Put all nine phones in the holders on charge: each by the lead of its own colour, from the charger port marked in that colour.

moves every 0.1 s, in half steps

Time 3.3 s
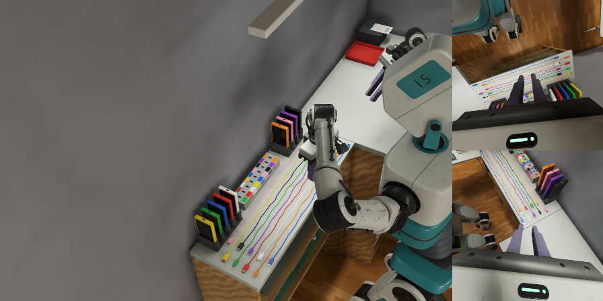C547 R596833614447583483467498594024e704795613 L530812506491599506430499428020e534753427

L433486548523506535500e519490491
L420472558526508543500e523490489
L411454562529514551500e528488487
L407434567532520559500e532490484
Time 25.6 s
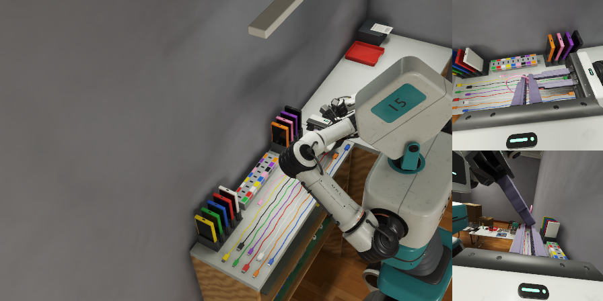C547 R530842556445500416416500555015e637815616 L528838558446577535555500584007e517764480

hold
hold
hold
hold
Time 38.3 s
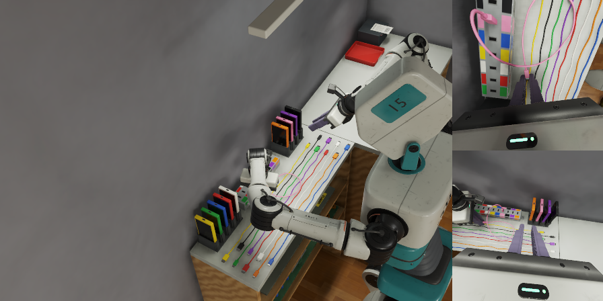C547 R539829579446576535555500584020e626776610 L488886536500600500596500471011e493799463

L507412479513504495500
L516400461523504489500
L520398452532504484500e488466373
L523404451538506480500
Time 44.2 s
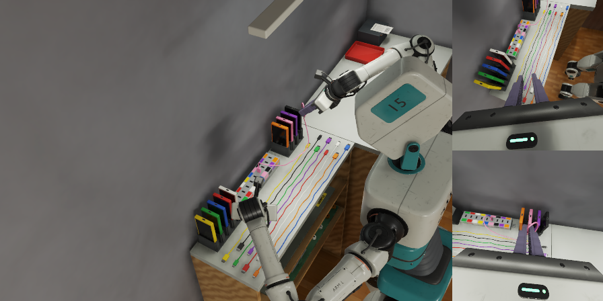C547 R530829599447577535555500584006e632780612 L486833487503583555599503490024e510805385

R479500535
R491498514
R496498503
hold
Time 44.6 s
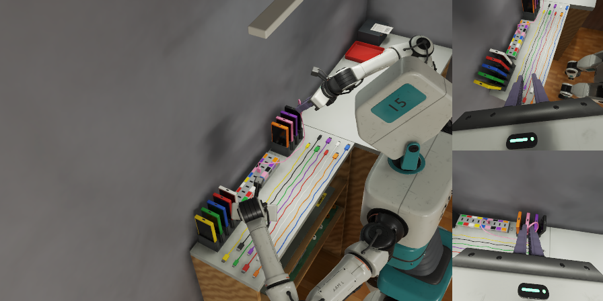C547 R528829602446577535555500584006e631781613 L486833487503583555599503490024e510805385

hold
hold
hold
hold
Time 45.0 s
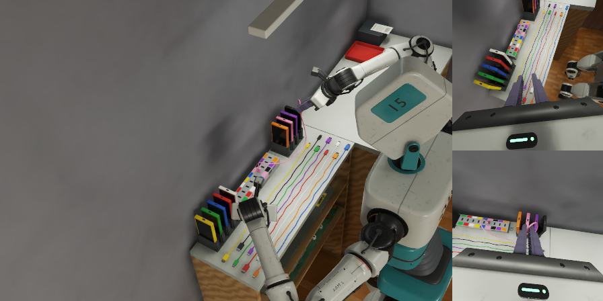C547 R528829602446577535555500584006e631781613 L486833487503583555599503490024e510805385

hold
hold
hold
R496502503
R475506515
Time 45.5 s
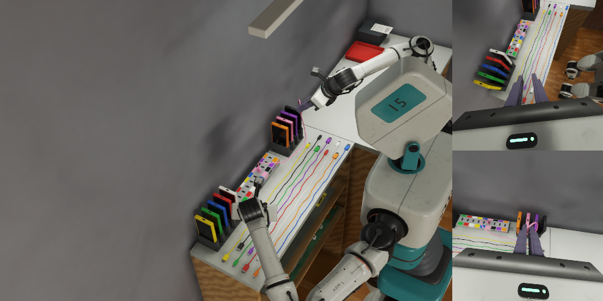C547 R528829602446577535555500584006e631781613 L486833487503583555599503490024e510805385

R454512527
R447524533
R452538533
R463546527
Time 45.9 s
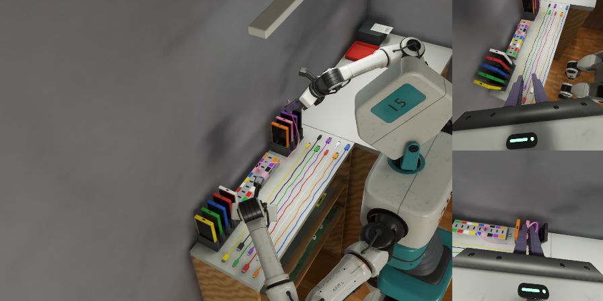C547 R518834608447577535555500584006e624783613 L486833487503583555599503490024e510805385

R475548519e484512501
R483540512
R487526509
R493514506
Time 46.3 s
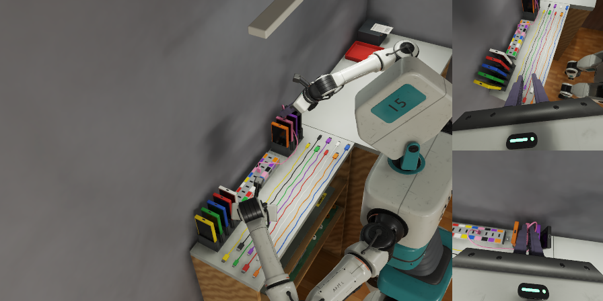C547 R514842611446577535555500584006e620785613 L486833487503583555599503490024e510805385

hold
hold
hold
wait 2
R500504500
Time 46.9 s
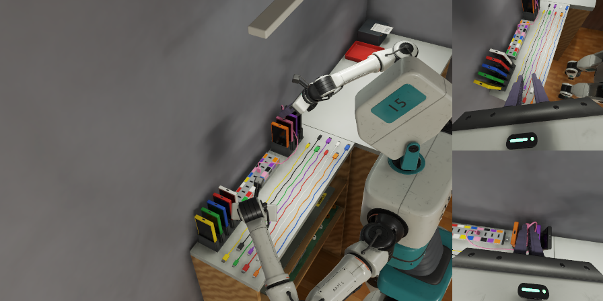C547 R513844612446577535555500584006e620786613 L486833487503583555599503490024e510805385

R500508500
R502512501
R502512501
R503514499
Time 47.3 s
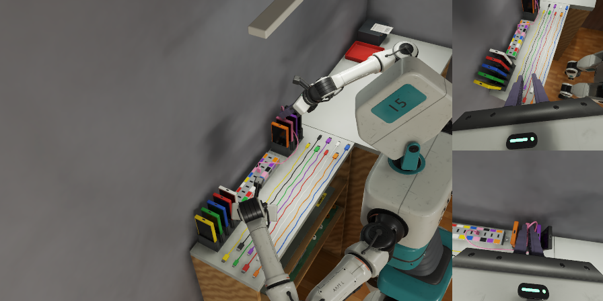C547 R513845612446576536555500584006e620786613 L486833487503583555599503490024e510805385

R503518499
R503522499
R505524498
R505528498
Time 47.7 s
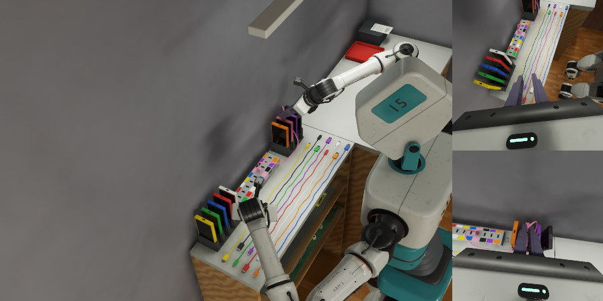C547 R513845612445575536555500584006e621787614 L486833487503583556599503490024e510805385

R505532498
R505530498
R508534497
R508538497
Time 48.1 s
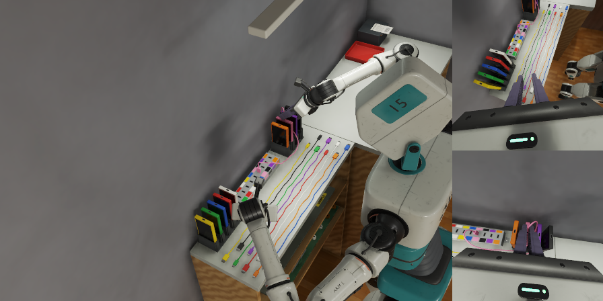C547 R513846612444574537554500584006e621788614 L486833487503583556599503490024e510805385

R508544497
R510548498
R498502504498500499500
hold
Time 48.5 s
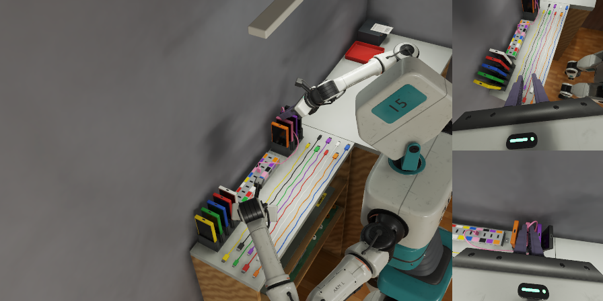C547 R513846612443574537554500584006e621788614 L486833487503583556599503490024e510805385

hold
hold
hold
hold
R500502500500500500510
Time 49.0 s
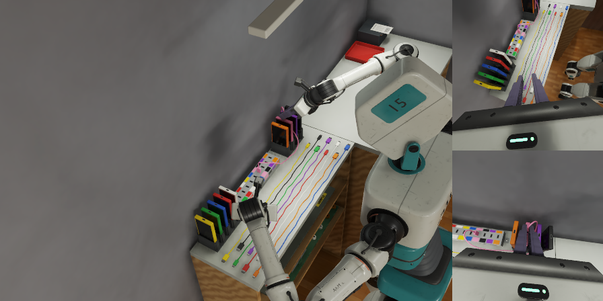C547 R513846612443574536554500584006e621788614 L486833487503583555599503490024e510805385

R500502500500500500509
hold
R497502501
R504494497 L494504495497502501500
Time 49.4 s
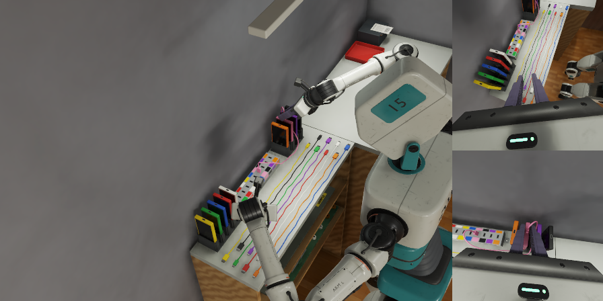C547 R513846612444574536554500584015e621788614 L486833487503583555599503489024e510805385

R518476489 L475516482492508503500
R535454477 L453528467484514506500
R550434464 L432540453475522506500
R553432448501500498505e530464492 L419552447470526508500
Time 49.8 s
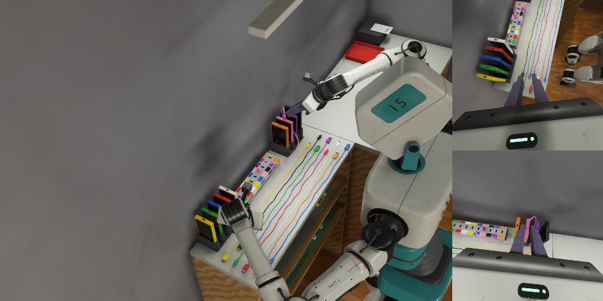C547 R521835606443574536554501584015e627786614 L474840479506590543597504476024e506806389

R543450423 L415566456467528509500
R529472399499500497500 L417576470466530511500
R518490389497500496500 L424588493465530513500
R513500387498500495500 L433594511468526512500
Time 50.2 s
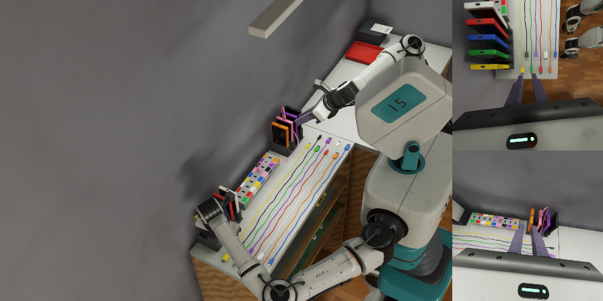C547 R527830584444575536554500584020e623777611 L457857475507598518589502454024e498808402

R509502390e427452462 L447596519473522510500
R507502400499500497500 L460592515481518509500
R507502424 L479574508
R505500452 L494550504496502503500e500510504
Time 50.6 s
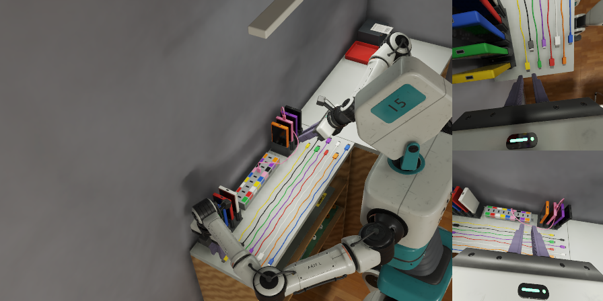C547 R529830565446576536555499584020e609769603 L450875477504600506584500445024e493813413

R502500477498500499500 L499522502
hold
hold
hold
hold
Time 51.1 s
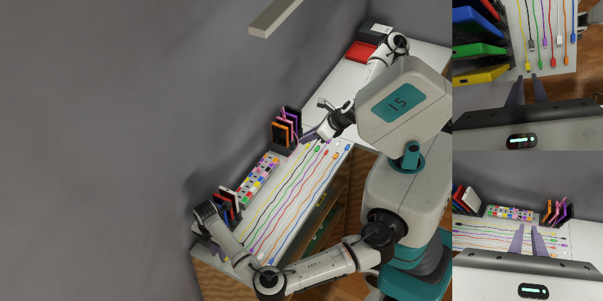C547 R529830564446576536555499584020e606767601 L450876477504600506584500445024e493813414

L506520505505502498500
L510538511509502495500
L509540509509502495500
L506534507506502496500
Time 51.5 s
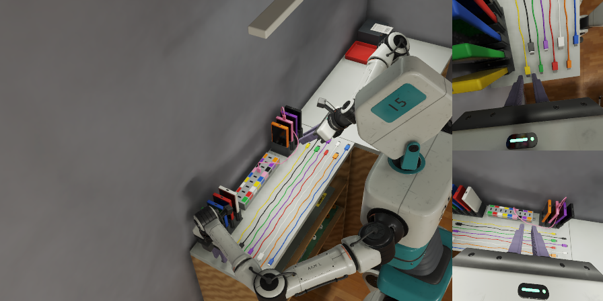C547 R529830564446576536555500584020e606767601 L452882479506599510583500444024e494815412

L503530504
L501526503
L500516500
hold
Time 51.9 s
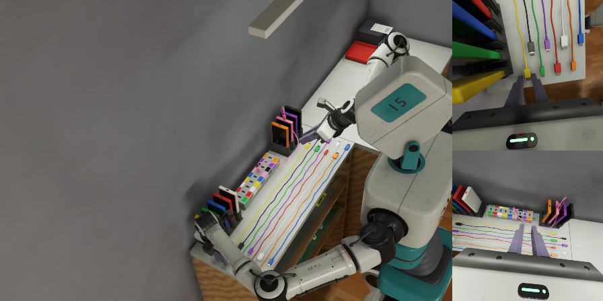C547 R529830564446576536555500584020e606767601 L452888479507599511583500444024e494817413

hold
L500498500500500500476
hold
L500500500
hold
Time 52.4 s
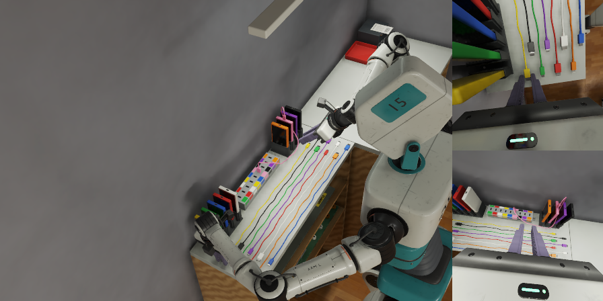C547 R529830564446576536555500584020e606767601 L453888479507599511583500444015e494817413

hold
hold
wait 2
L501468498
L499434497503500499500
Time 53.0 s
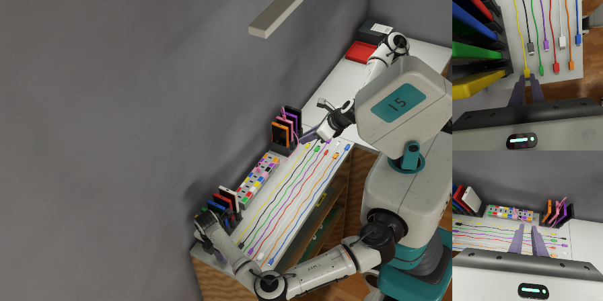C547 R529830564446576536555500584020e606768601 L452883479507599512583501444015e494817412

L498402490509500495500
L498388481514500489500
L494378475519500487500
L494378475520500485500
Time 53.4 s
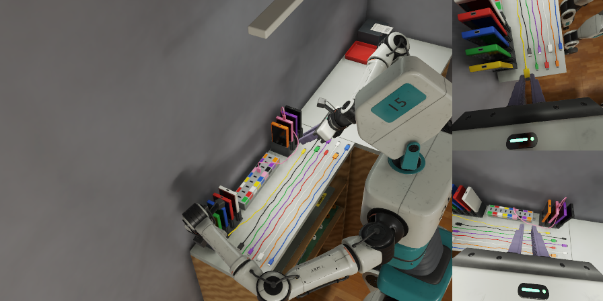C547 R529830564446576536555500584020e606767601 L452862476513597521583501444015e495810409

L494378475520500485500
L494378475519500487500
L494378475519500487500
L496380476520500485500e498446519
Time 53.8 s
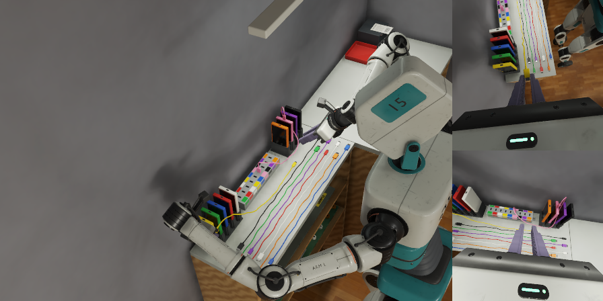C547 R529830564446576536555500584020e606767601 L450832470525589538583501444015e494803410

L503390484523500484500e502438514
L513404495525500483500e508440506
L538446527531500481500e513478477
L563492558537500477500e518528447
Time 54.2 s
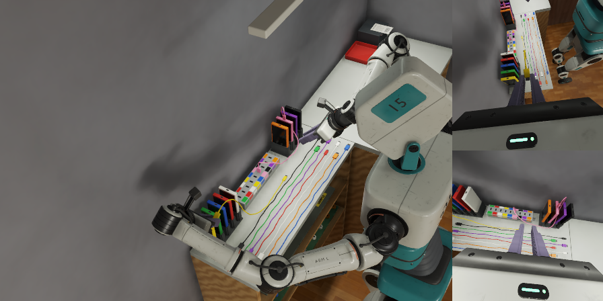C547 R529830564446576536555500584020e606768601 L454815470534578552583501444015e496792410

L579526577539500472500e521554437
L583540583539500472500e523564442
L585544584539498474500
R501500498500500500505 L586546584539498474500
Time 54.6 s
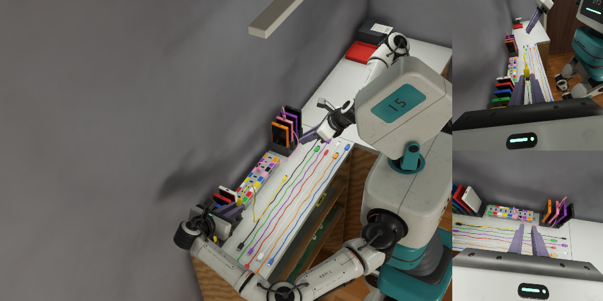C547 R529830564446576536555500584020e607768601 L474823489548549573583501445015e500804398

R493496477 L586546584539500474500
R485496451 L585546584539500474500
R476494423 L583546583538498476500
R470492402e425468425 L584546581536498475500
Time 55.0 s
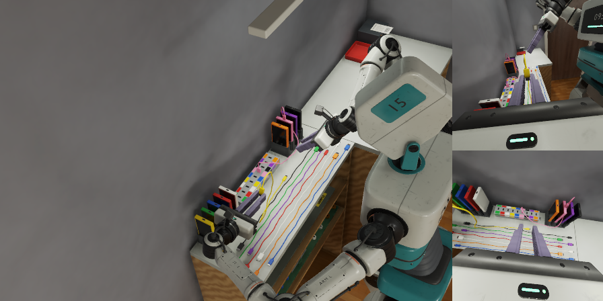C547 R525829551446576536555499584025e598765595 L492833507554517583584501445015e503814394

R468490394e426468413 L584544581535500477500
R468490394498500499500e431476411 L579542577534500478500e491558533
R468492394 L564536561528498482500e495554531
R468494399 L546526543519498487500e497544525
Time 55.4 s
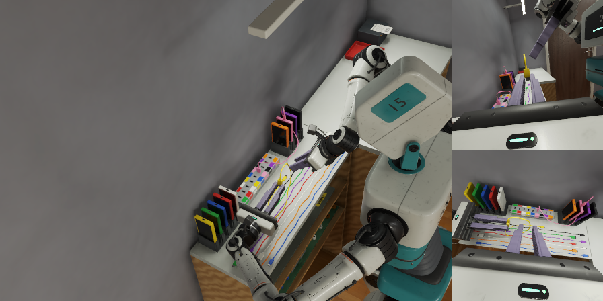C547 R518827531447577536555499583025e582759575 L505840521554492584584500446015e502826400

R464512430 L525512523510500493500
R461532471 L510504507
R464540501
R471534511
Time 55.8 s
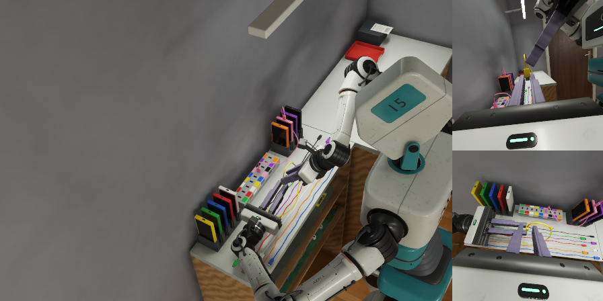C547 R510833522447577536555500583025e574762566 L509842524554486583584500446015e501829402

R477528511
R482526511
R489516508
R496506505500500500475
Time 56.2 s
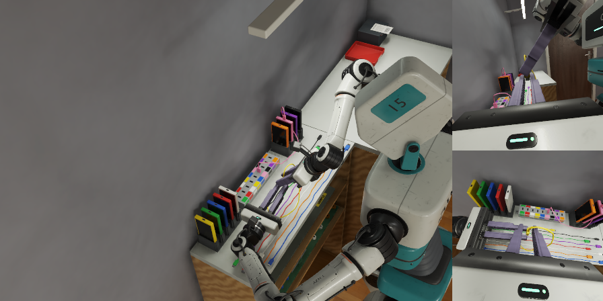C547 R506838524447577535555500584025e572765567 L509842524554487583584500446015e501829402

hold
hold
hold
hold
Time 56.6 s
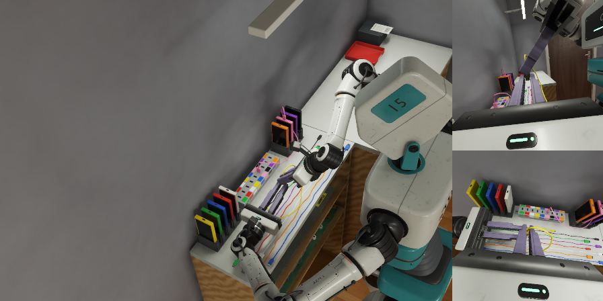C547 R507838525447577535555500584007e572765567 L509842523554486583584500446015e501829402

hold
hold
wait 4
L501500503500500500513
hold
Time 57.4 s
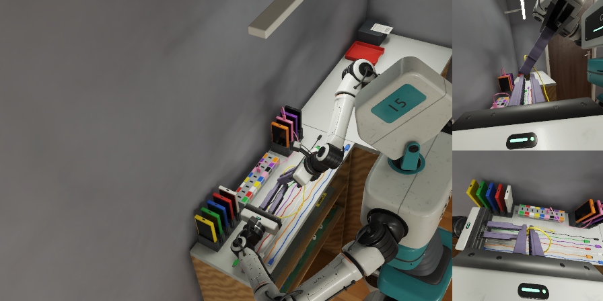C547 R507838525447577536555500584007e572765567 L509842524554486583584500445015e501829402

hold
hold
hold
L500500500
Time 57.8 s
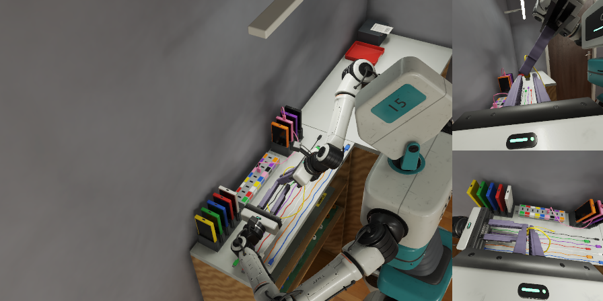C547 R506838524447577535555500584007e572765567 L509842524554486583584500445028e501829402

hold
L489500482
L474500457
R504506520 L461498442490496502500
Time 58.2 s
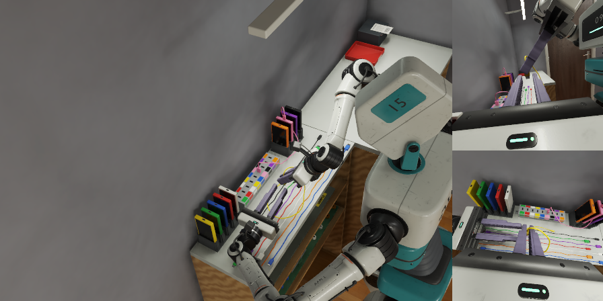C547 R506838525447577535555500584007e572765567 L506842519554486583584500445028e502828400

R507514547 L461494438477490507500
R494530570 L466490445465486513500
R474548579 L474488452457484517500
R455562574 L476488458454482518500
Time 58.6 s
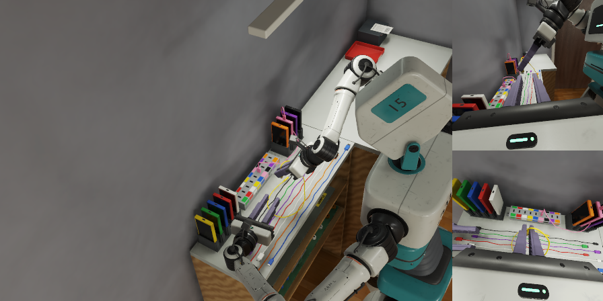C547 R503846540447577535555500584007e575769577 L498839506544516588590496456028e509816387

R441568561e488542521 L475488460452480517500
R444558545 L475488460452480517500
R458540529 L476488458452482517500
R477522516 L477488459452482517500
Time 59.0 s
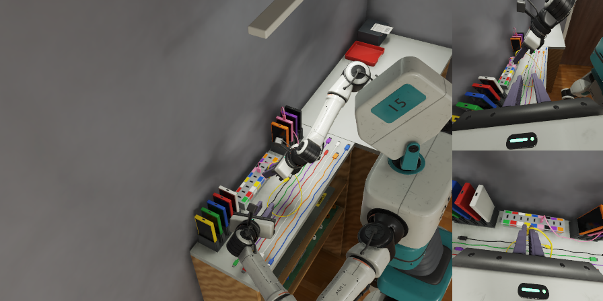C547 R493857549447577535555499584007e573778580 L493837497527552581596496471028e515808380

R490508507 L477488459450480517500
L477488460453480516500
L477490465457482516500
L480492471465486513500
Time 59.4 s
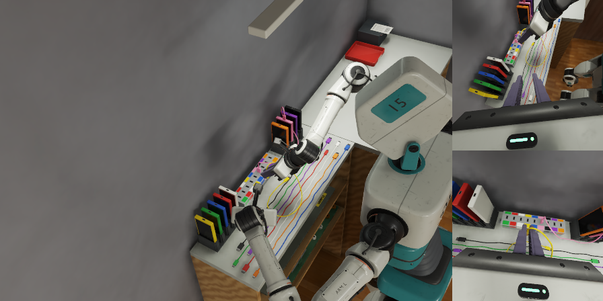C547 R493857549447577535555500584007e572778580 L488834490510576564599500484028e513806382

L485494480476490509500
L492498488487494505500
hold
hold
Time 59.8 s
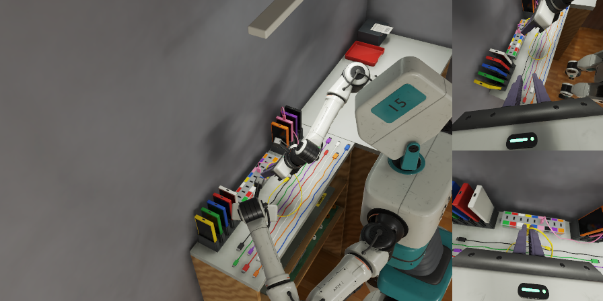C547 R493857549447577535555500584007e572778580 L486833487503583555599503490028e510805385

R475504515
R453512531
R446526535
R450536532
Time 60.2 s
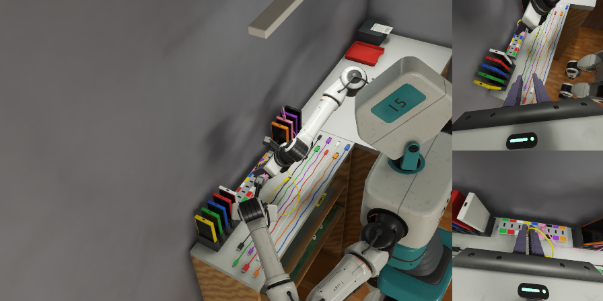C547 R483861555447577535555500583007e571782580 L486833487503583555599503489028e510805385

R461544526
R474550519e490528498
R483542512
R487526509
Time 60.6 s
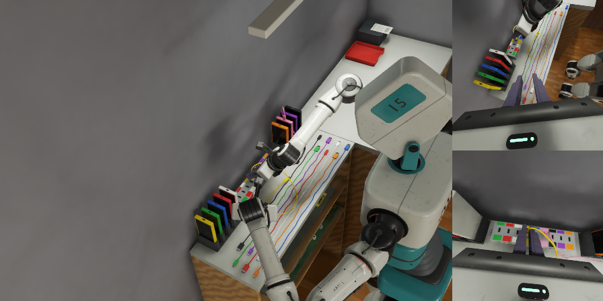C547 R478870559447577535555500584007e568789579 L486834487503583555599503489028e510805385

R493512506
hold
hold
hold
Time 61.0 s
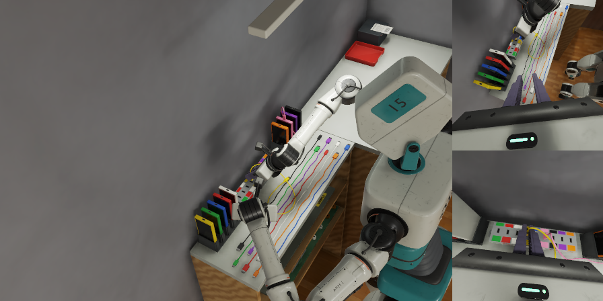C547 R477871560447577535555500584007e567790579 L486833487503583555599503489028e510805385

hold
hold
hold
hold
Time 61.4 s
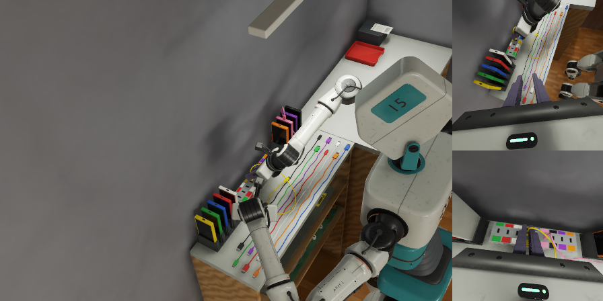C547 R477871560447577535555500584007e567790579 L486833487503583555599503489028e510805385

R500502500
R501506498
R501510498
R501510498
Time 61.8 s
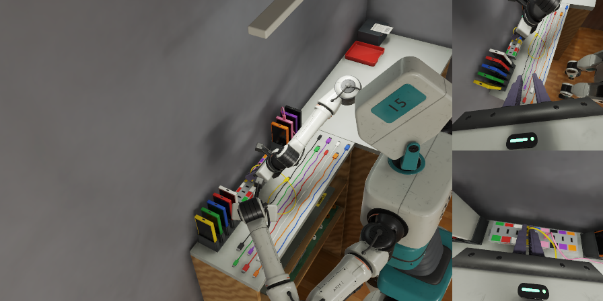C547 R477873560447577536555500584007e567791579 L486833487503583555599503489028e510805385

R501510498
R501514498
R503516499
R504520497
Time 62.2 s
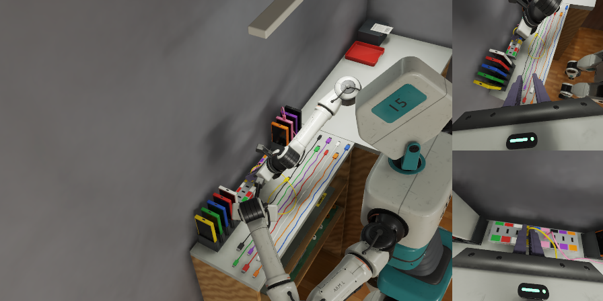C547 R477873560446576536555500583007e567792579 L486833487503583555599503489028e510805385

R504524497
R504526497
R506530496
R506530496
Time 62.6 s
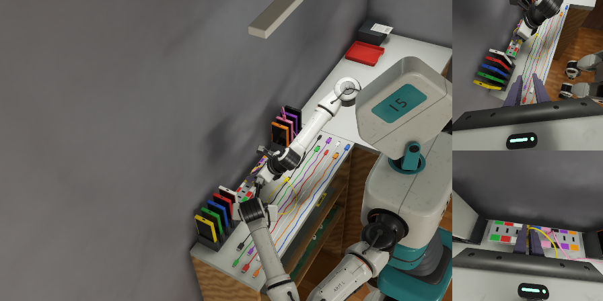C547 R478874559445575536555500583007e567792579 L486833487503583555599503489028e510805385

R506530496
R507536494
R507540494
R510544493
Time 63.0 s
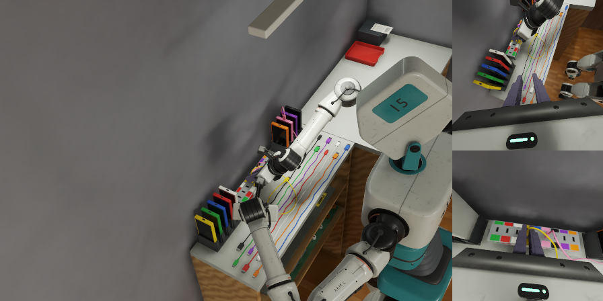C547 R478874560444575537555500583007e567793579 L487833487503583556599503489028e510805385

R500504500497500496500
hold
hold
hold
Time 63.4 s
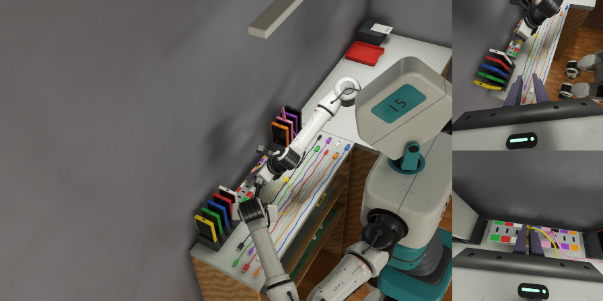C547 R477875560445576536555500583007e567793579 L486833487503583555599503489028e510805385

hold
hold
R501502498499498497510
R502502496499498497509
hold
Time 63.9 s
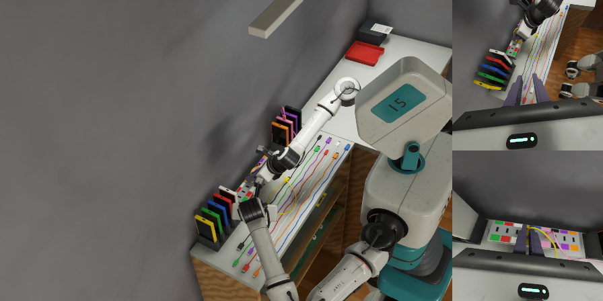C547 R478875559446576535555500584014e567793579 L486833487503583555599503489028e510805385

hold
hold
hold
R509486495 L501500503500494500492
R526464486 L502498510502484501500
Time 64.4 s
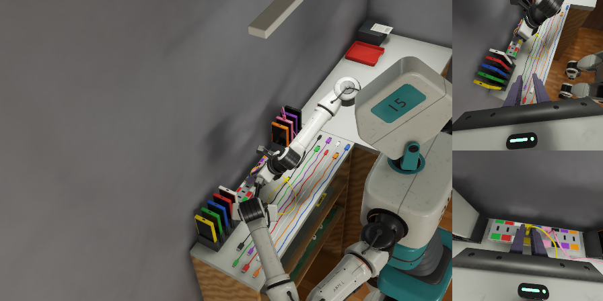C547 R478875559446576535554500584016e567792580 L486833487503583555599503490028e510805385

R546440473 L505496518504472502500
R559420463 L508494526504460500500
R566410458e528432502 L508494530506454501500
R570406458499498497500e531430499 L509496533505450503500
